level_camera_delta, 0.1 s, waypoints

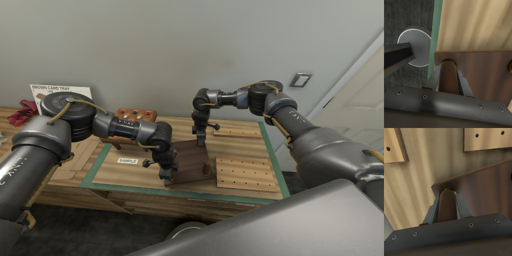R 44 637 464, 0 100 0, 6 0 -100, 37. L -105 637 260, 0 100 0, 11 0 99, 37. Base. Head -16 49. Camera 742, 0 75 66, 100 0 0

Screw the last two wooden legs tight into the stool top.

R521500476500539500495 L463501536500539500495 B501500500 E505500
